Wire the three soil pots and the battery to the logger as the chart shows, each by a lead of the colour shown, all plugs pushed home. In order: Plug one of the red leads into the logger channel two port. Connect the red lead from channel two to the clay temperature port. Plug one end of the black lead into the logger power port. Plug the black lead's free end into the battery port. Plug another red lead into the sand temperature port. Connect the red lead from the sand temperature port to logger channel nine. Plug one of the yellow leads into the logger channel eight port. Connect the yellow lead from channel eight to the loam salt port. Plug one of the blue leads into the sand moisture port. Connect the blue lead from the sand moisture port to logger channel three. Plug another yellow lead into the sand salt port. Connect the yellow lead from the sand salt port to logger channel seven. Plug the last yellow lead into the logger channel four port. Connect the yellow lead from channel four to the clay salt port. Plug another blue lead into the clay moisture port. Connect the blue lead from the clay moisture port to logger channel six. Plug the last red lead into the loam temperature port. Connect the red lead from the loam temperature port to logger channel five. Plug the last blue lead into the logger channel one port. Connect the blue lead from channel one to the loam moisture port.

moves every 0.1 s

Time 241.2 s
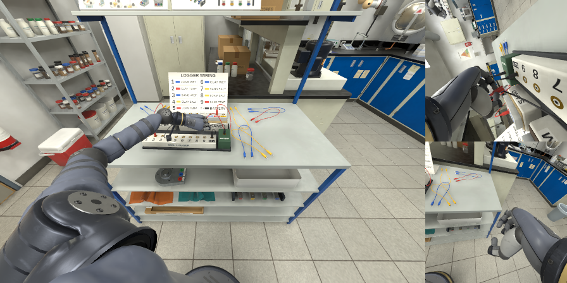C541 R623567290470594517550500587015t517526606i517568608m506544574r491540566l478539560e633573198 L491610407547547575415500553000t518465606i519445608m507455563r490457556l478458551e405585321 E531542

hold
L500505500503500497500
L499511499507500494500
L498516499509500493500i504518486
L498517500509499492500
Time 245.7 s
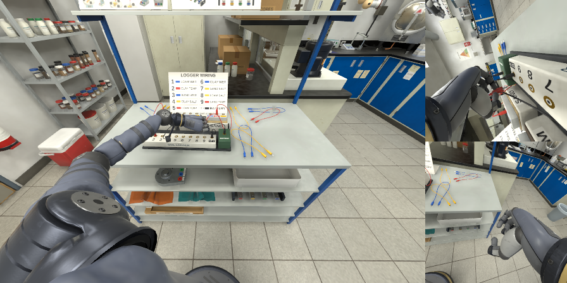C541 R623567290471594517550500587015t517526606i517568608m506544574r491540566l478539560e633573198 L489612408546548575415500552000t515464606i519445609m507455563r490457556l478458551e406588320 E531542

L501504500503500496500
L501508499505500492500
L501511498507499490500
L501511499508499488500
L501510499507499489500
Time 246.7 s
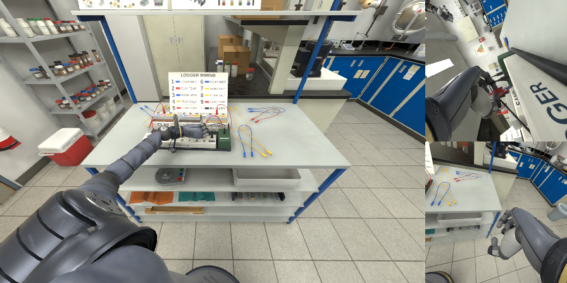C541 R623567290471594517550500587015t517526606i517568608m506544574r491540566l478539560e633573198 L490617407553524581415511552000t515464606i519445609m507455563r490457556l478458551e411604311 E531542

hold
L500503499500500499500
L500506498499500498500
L500506499
L500505500
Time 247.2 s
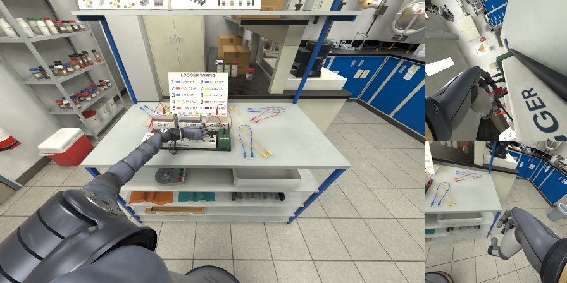C541 R623567290471594517550500587015t517526606i517568608m506544574r491540566l478539560e633573198 L490620407553524581415513552000t515464606i519445609m507455563r490457556l478458551e412606310 E531542

L501503500
L500503500
L500503500
L500503499
L499503498
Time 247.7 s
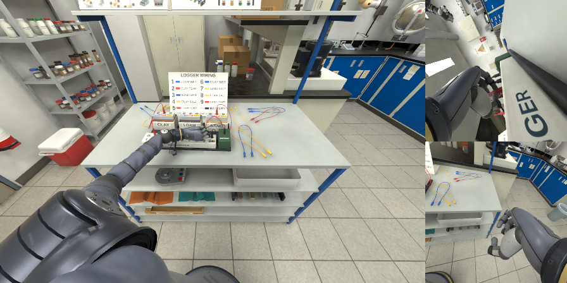C541 R623567290470594517550500587015t517526606i517568608m506544574r491540566l478539560e633573198 L490621407553524581415513552000t515464606i519445609m507455563r490457556l478458551e412607310 E531542

L497503496
L497504496
L498505498e503506496
hold
L499505499
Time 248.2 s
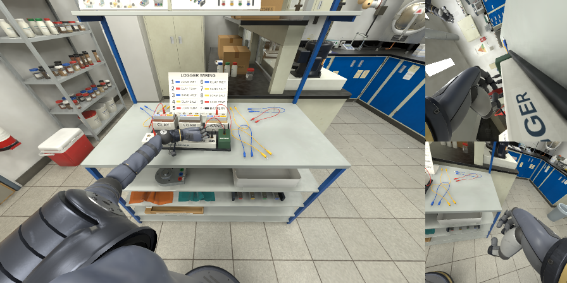C541 R623567290470594517550500587015t517526606i517568608m506544574r491540566l478539560e633573198 L490621406553523581415513552000t514464606i519445609m507455563r490457556l478458551e413608309 E531542

hold
hold
L500505501
L501505503
L502505505
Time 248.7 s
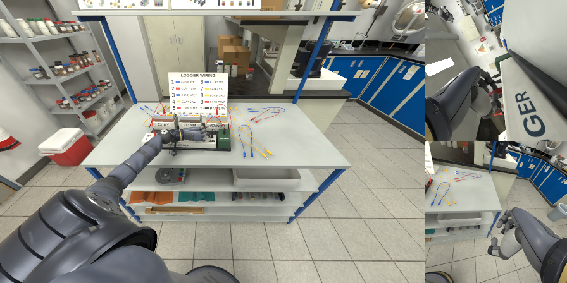C541 R623567290470594517550500587015t517526606i517568608m506544574r491540566l478539560e633573198 L490621407553524581415513552000t515464606i519445609m507455563r490457556l478458551e413608310 E531542

L503506506t505482489
L503504504
L501502501
L500498501
L500493501500500501500
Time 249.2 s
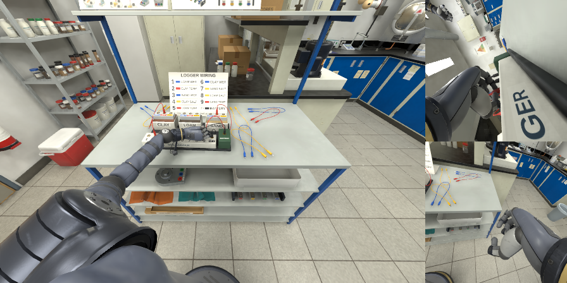C541 R623567290471594517550500587015t517526606i517568608m506544574r491540566l478539560e633573198 L491621408553524581415513552000t515464606i519445609m507455563r490457556l478458551e415608311 E531542

L499487500498500504500
L499483499496501507500
L499481498494501510500
L499483498493501511500
L499486498494501510500
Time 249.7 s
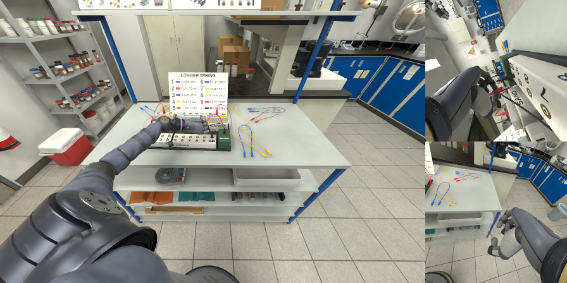C541 R623567290471594517550500587015t517526606i517568608m506544574r491540566l478539560e633573198 L491613407549540577415504552000t515464606i519445609m507455563r490457556l478458551e408597316 E531542

L498490499495501508500
L498493499497500505500e495484507
L499496499498500503500
hold
hold
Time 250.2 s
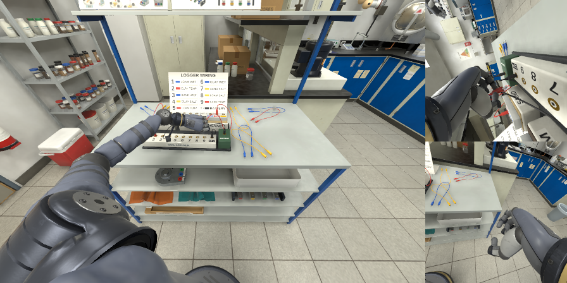C541 R623567290471594517550500587015t517526606i517568608m506544574r491540566l478539560e633573198 L490611406546547575415500552000t515464606i519445609m507455563r490457556l478458551e406589319 E531542

L500500500
hold
hold
L500504500502500496500
L500510500505500492500
L500514500507500490500
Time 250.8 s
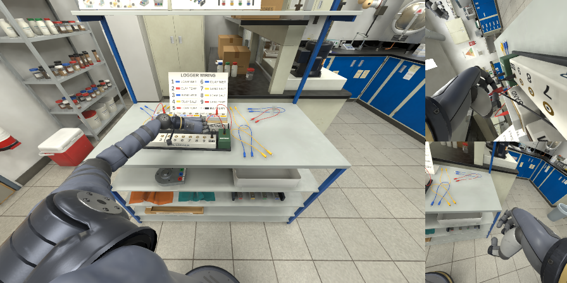C541 R623567290470594517550500587015t517526606i517568608m506544574r491540566l478539560e633573198 L490613407549542577415503552000t515464606i519445609m507455563r490457556l478458551e406593317 E531542

L500514500508499488500
L499513500507499489500
L499510500505499492500
L499506500503499495500
L500502500
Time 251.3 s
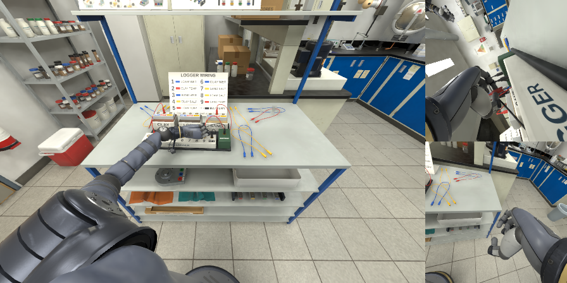C541 R623567290470594517550500587015t517526606i517568608m506544574r491540566l478539560e633573198 L490618407553524581415512552000t515464606i519445609m507455563r490457556l478458551e412606310 E531542

hold
hold
hold
L500503500
L500506499
L501507499
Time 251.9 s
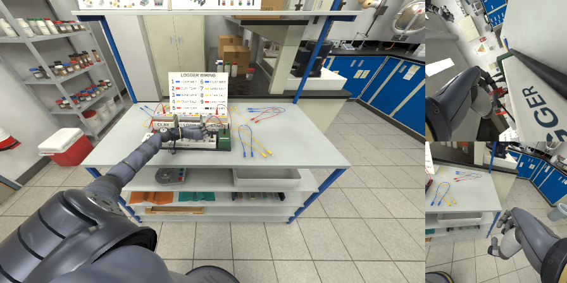C541 R623567290471594517550500587015t517526606i517568608m506544574r491540566l478539560e633573198 L490620407553524581415512552000t515464606i519445609m507455563r490457556l478458551e412607310 E531542

L500505500
L500503500
L500502500
L500503500
L500503500499500500500
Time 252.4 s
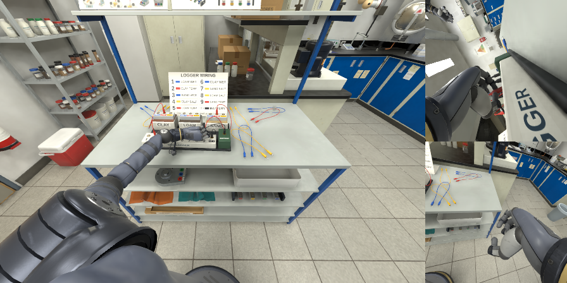C541 R623567290471594517550500587015t517526606i517568608m506544574r491540566l478539560e633573198 L490621407553524581415512552000t515464606i519445609m507455563r490457556l478458551e413608310 E531542

L499504498
L497505496
L497505496
L498506497
hold
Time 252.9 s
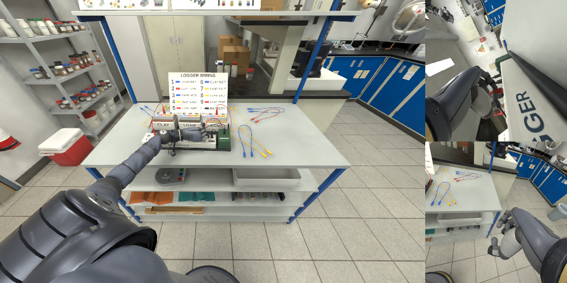C541 R623567290470594518550500587015t517526606i517568608m506544574r491540566l478539560e633573199 L489621406553524581415513552000t514464606i519445609m507455563r490457556l478458551e412608309 E531542

hold
hold
L500506501
L501506503
L502507505
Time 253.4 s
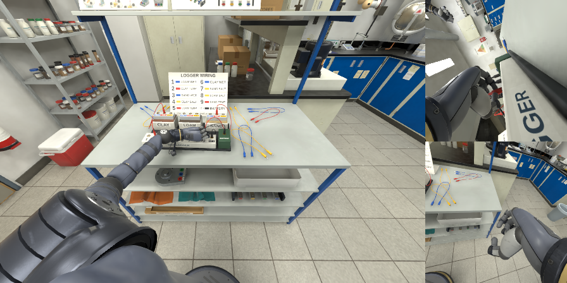C541 R623567290470594517550500587015t517526606i517568608m506544574r491540566l478539560e633573199 L490621407553524581415513552000t514464606i519445609m507455563r490457556l478458551e413608310 E531542

L503507506
L502506505e503499504
L500505502
L499500501
L499495501
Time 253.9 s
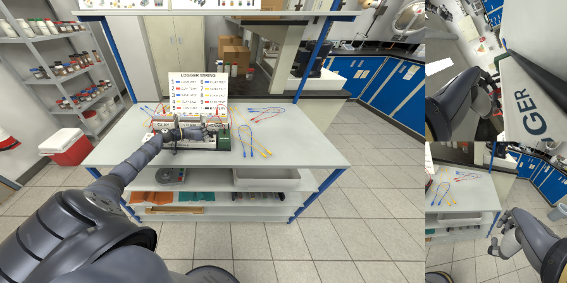C541 R623567290471594517550500587015t517526606i517568608m506544574r491540566l478539560e633573198 L491621408553525581415513552000t514464605i519445609m507455563r490457556l478458551e414607311 E531542

L499489501498500503500
L500483500496501507500
L500482498495501510500
L500484498494501511500
L500487499494501510500
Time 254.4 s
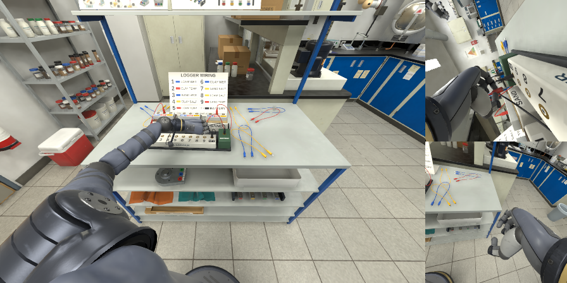C541 R623567290471594517550500587015t517526606i517568608m506544574r491540566l478539560e633573198 L491613407549540577415504552000t514464606i519445609m507455563r490457556l478458551e408597316 E531542

L499490500495501508500
L499494500497500506500e495484507
L499496499498500503500
L499497499499500501500
hold
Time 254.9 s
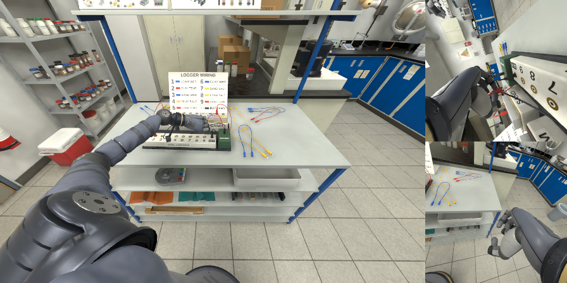C541 R623566290471594517550500587015t517526606i517568608m506544574r491540566l478539560e633573198 L490611407546547575415500552000t514464606i519445609m507455563r490457556l478458551e406589319 E531542

hold
hold
L501505500502500496500
L500509500504500491500
L499513500506499488500
L499514501507499487500
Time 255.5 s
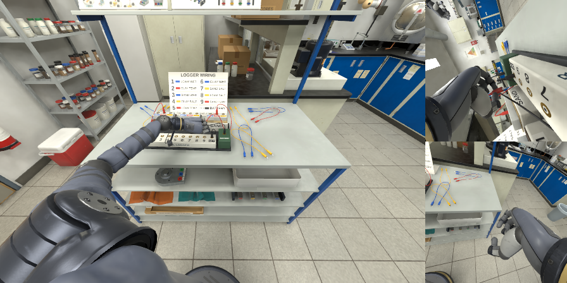C541 R623566290470594517550500587015t517526606i517568608m506544574r491540566l478539560e633573198 L490613407550540577415505552000t514464606i519445609m507455563r490457556l478458551e407596316 E531542

L499513500506499488500
L499510500505499491500
L500506500503499495500
hold
L500500500
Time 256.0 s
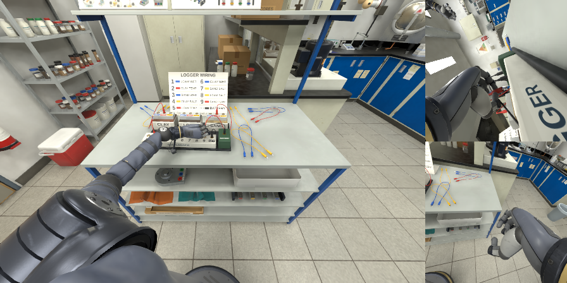C541 R623566290470594517550500587015t517526606i517568608m506544574r491540566l478539560e633573198 L490618407554524581416515552000t514464606i519445609m507455563r490457556l478458551e412606311 E531542

hold
hold
L500502500
L500505499
L500506499
L499505500
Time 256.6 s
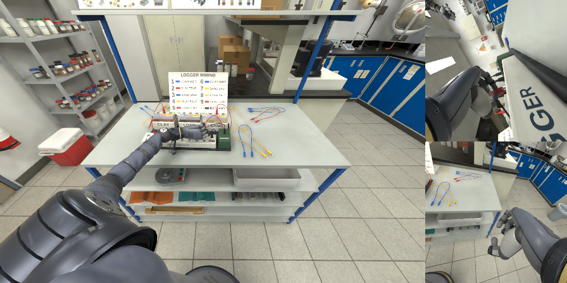C541 R623566290471594517550500587015t517526606i517568608m506544574r491540566l478539560e633573198 L490620407554524581416515552000t514464606i519445609m507455563r490457556l478458551e413607310 E531542

L499503501
L500502500
L501502500
L500503499
L499503498
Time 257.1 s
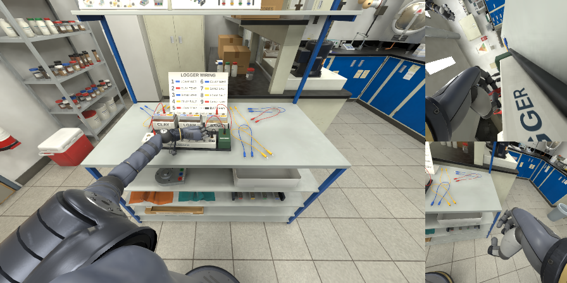C541 R623566290471594517550500587015t517526606i517568608m506544574r491540566l478539560e633573198 L490621407554524581416515552000t514464606i519445609m507455563r490457556l478458551e414608310 E531542

L498504496
L497505496
hold
hold
hold
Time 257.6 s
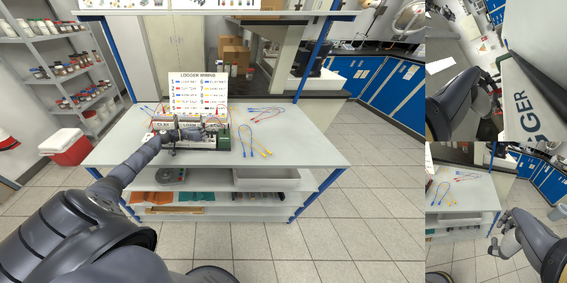C541 R623566290470594517550500587015t517526606i517568608m506544574r491540566l478539560e633573199 L489621406554523581416515552000t513464606i519445609m507455563r490457556l478458551e413608309 E531542

hold
L500506501
L501506502
L502506504
L503506506e505498506
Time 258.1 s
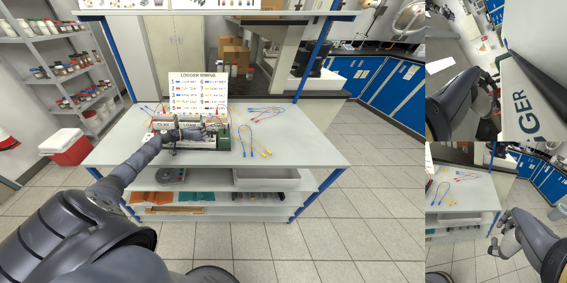C541 R623566290470594518550500587015t517526606i517568608m506544574r491540566l478539560e633573199 L490621408554524581416515552000t513464605i519445609m507455563r490457556l478458551e414608310 E531542

L502505505
hold
L499500501
L499494501500501501500
L500488501498501504500
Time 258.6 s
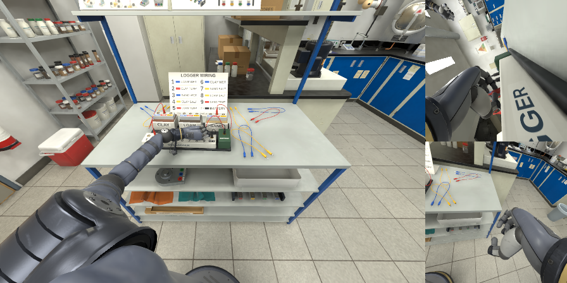C541 R623567290471594517550500587015t517526606i517568608m506544574r491540566l478539560e633573198 L490621408554525581416515552000t514464605i519445609m507455563r490457556l478458551e414607312 E531542

L500483499496501508500
L500482497495501511500
L500484497494501512500
L499487498494501511500
L499490499495501508500
